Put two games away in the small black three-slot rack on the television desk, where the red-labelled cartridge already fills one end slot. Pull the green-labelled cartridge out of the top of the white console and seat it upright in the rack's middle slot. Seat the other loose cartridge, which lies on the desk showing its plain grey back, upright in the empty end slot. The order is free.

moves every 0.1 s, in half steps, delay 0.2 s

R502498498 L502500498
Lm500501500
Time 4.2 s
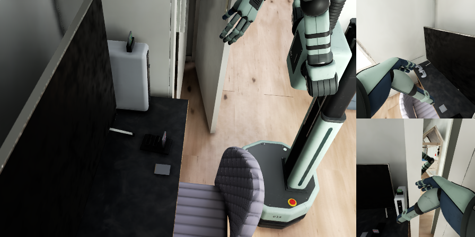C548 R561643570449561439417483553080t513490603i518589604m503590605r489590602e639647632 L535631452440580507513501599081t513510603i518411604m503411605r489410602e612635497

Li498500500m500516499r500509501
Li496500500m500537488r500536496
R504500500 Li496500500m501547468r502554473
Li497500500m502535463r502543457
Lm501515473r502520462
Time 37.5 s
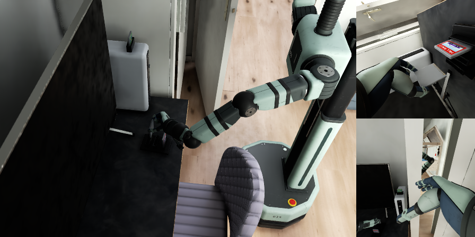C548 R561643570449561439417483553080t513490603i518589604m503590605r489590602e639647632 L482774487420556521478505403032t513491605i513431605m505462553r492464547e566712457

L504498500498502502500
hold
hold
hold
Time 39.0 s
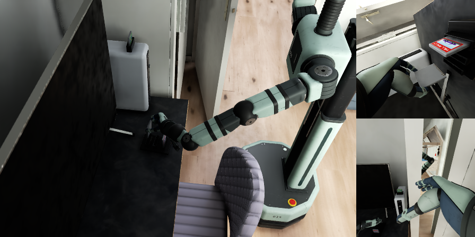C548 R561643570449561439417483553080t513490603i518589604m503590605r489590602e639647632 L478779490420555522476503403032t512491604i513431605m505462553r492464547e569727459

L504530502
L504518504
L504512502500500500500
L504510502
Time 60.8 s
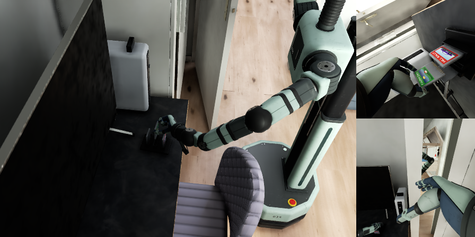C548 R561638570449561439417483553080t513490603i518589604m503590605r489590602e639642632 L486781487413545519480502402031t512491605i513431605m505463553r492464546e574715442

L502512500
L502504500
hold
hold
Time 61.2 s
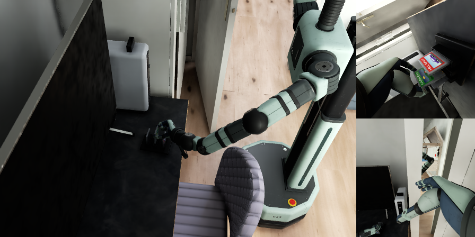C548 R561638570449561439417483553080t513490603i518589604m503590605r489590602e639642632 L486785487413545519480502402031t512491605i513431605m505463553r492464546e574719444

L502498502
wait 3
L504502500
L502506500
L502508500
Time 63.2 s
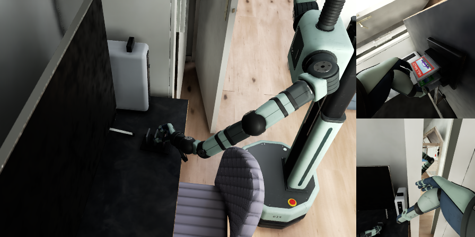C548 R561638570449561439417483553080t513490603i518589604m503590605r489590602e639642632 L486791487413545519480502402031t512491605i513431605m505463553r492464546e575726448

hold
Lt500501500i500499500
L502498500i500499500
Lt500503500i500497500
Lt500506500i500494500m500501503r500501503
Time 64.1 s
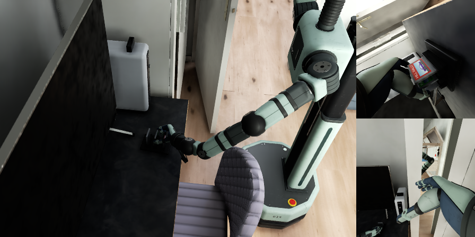C548 R561638570449561439417483553080t513490603i518589604m503590605r489590602e639642632 L487792487413545519480502402044t512499605i512422605m505463557r492465550e575727448

Lm500500503r500501503
Lm500500502
Lr500500501
Lr500500501
hold
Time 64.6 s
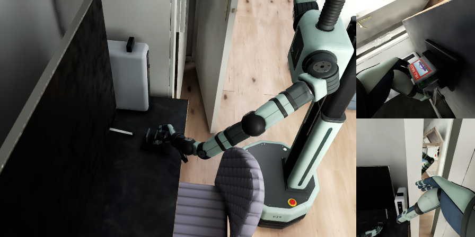C548 R561638570449561439417483553080t513490603i518589604m503590605r489590602e639642632 L486792487413545519480502402046t513501605i512421605m505463562r492466555e575726448

L502496500
L504480500
L506462500t499502500i500497500
L512442497t499506500i500494500
L522430497t500506499i500494499
L540422492e517414441
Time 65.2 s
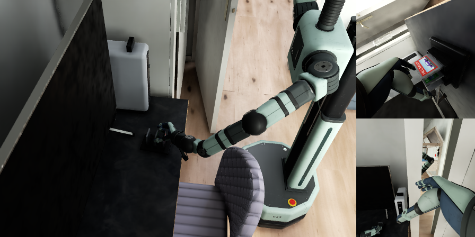C548 R561638570449561439417483553080t513490603i518589604m503590605r489590602e639642632 L487785487413545519480502402051t512503605i512418605m505463562r492466555e574718444

L559422487e534416430
L573424484t501501500
L577426486t500501500
L568438491
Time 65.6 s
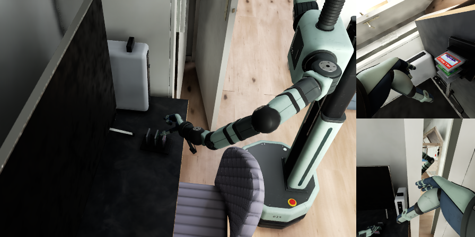C548 R561638570449561439417483553080t513490603i518589604m503590605r489590602e639642633 L498770484412545518480501402054t513507604i512418606m505463562r492466555e581701430

L552452493
L530474496
L512490499
L502498502
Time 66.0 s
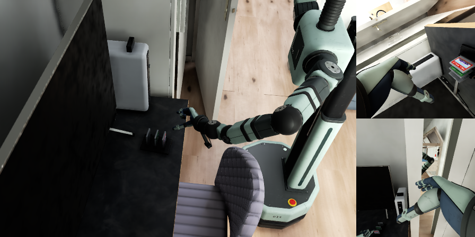C548 R561638570449561439417483553080t513490603i518589604m503590605r489590602e639642633 L508760482412545518480501402055t513508604i512418606m505463562r492466555e590692422

hold
hold
hold
hold
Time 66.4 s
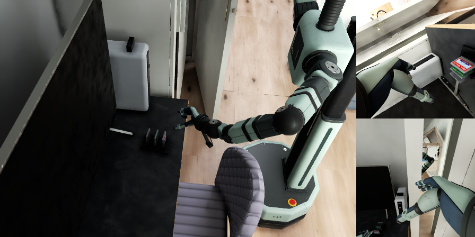C548 R561638570449561439417483553080t513490603i518589604m503590605r489590602e639642632 L508760482413545519480502402055t513508604i512418606m505463562r492466555e590692421

hold
hold
hold
hold
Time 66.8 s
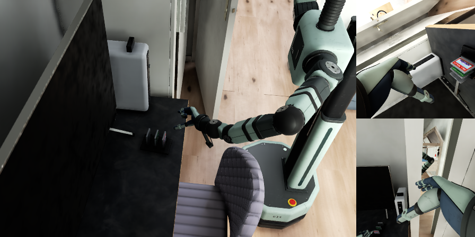C548 R561638570449561439417483553080t513490603i518589604m503590605r489590602e639642632 L508760482413545519480502402055t513508604i512418606m505463562r492466555e590692421

hold
hold
hold
hold
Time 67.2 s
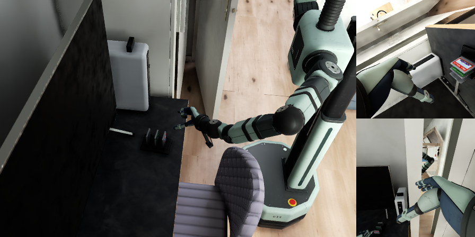C548 R561638570449561439417483553080t513490603i518589604m503590605r489590602e639642632 L508760482413545519480502402055t513508604i512418606m505463562r492466555e590692421

done
